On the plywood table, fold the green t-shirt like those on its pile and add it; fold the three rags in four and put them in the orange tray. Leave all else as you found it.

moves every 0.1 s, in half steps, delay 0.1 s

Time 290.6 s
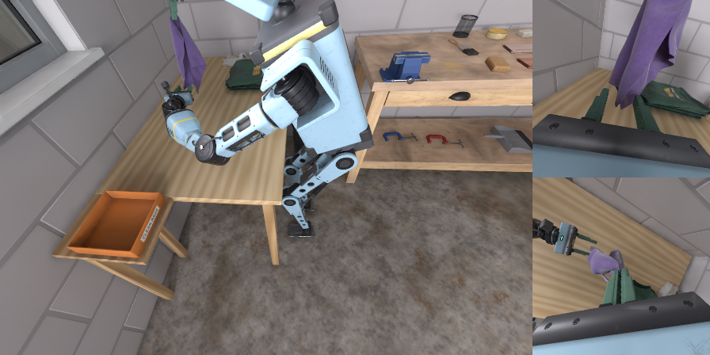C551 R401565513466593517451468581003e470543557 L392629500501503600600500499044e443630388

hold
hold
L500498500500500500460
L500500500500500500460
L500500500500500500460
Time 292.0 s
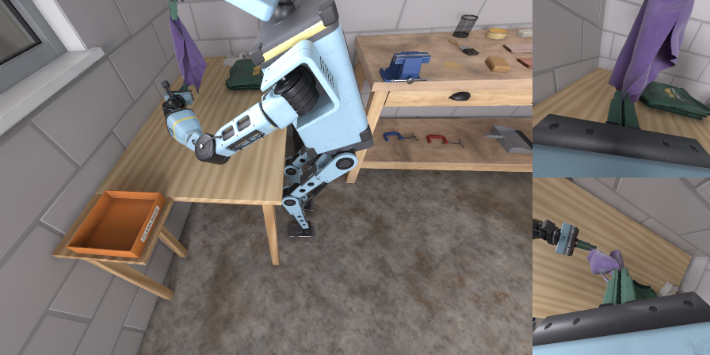C551 R401565513466593517451468581003e470543557 L392629501501503600600500499002e443630389

hold
hold
hold
hold
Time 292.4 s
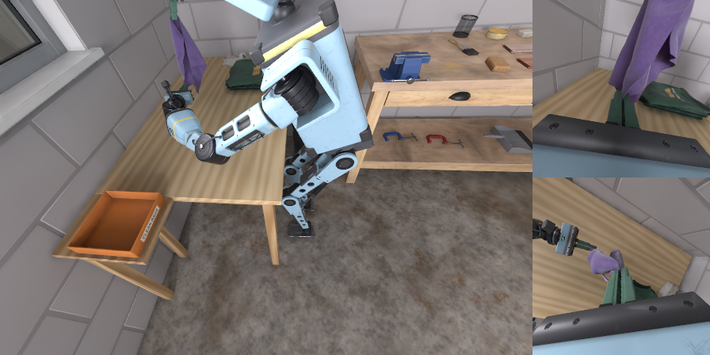C551 R401565513466593517451468581003e470543557 L392629501501503600600500499002e443630389

hold
hold
R500502509502496499500 L503496492492502501500e487480481
R501504517501490497500 L504492485486502502500
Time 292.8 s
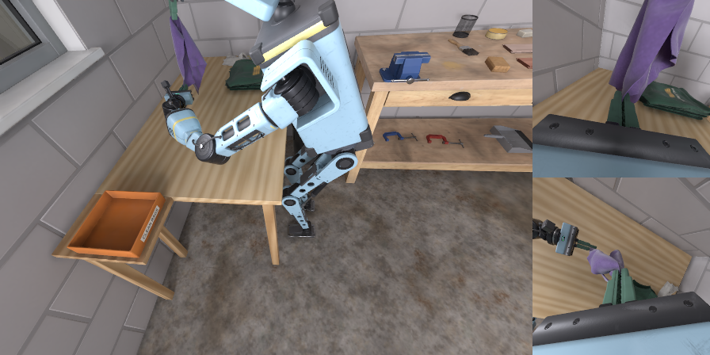C551 R401565513466593517450468581003e470543557 L392629501501504600600500499002e443630389

R501504526501486497500 L502486475477502503500
R500506530503484497500 L505484472474502505500
R501508532503482497500 L506480469472502506500
R500510530502482495500 L507480471469502505500
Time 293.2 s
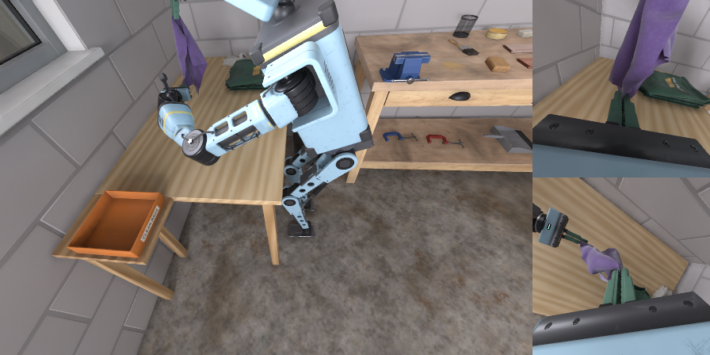C551 R401566519467593515441468574003e471545560 L393626495502521598600503498002e438620380

R500510530502482495500 L505478472469502505500
R500510530502482495500 L506478473469502505500
R501512528503482497500 L507478475471502504500
R501512526503484497500 L505474476471502504500
